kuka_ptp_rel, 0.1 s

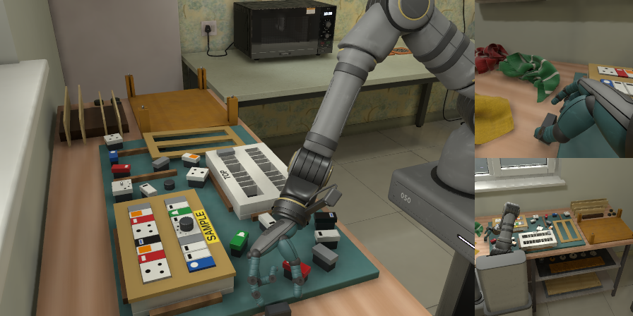R joints 32 43 29 114 -67 -24 77, 539 95 856, 6 69 -72, 100 -9 0, 30, tips 13 10 104, 13 69 105, 5 37 62. Torso joints 536. Base. Camera 755 488 1321, -32 -83 -46, -93 36 0

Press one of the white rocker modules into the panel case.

PTP_REL {A1 -0.29, A2 0.89, A3 -0.46, A4 -0.28, A5 0.74, A6 -0.33, A7 -1.18}
GRIP(30.1)
